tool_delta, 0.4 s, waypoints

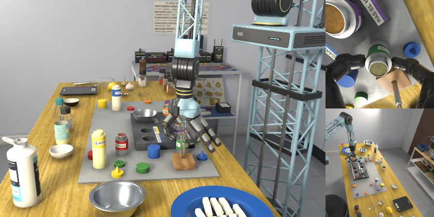R 85 497 1126, 1 100 0, 86 -1 -51, 43, tips 0 -37 159, 30 124 157, 0 30 160, -30 125 157. Base. Camera 1455, 1 31 95, 100 -2 0

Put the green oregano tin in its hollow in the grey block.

R503498463500500500482t500512496i500489509m500483493r500489509 B500500500
